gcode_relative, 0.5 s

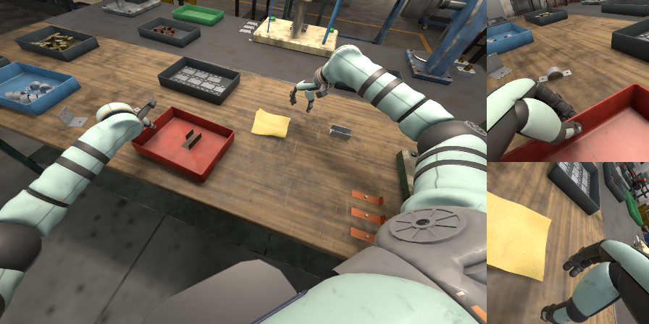R 548 -475 83, -6 -12 -99, 96 27 -9, 53, tips 12 7 105, 18 72 105, 4 72 105. L 679 24 40, 27 -51 -82, -85 -53 5, 0, tips 13 -35 104, 17 -47 105, 3 -47 105. Camera 134 -35 495, 52 -29 -81, -42 -91 6

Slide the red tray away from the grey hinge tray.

T1 G91 G1 X-28.6 Y-37.6 Z9.6 A-5.3 B0.3 C-19.2 S52.9
T2 G91 G1 X-43.3 Y-43.3 Z0.1 A0.0 B0.0 C0.0 S0.4
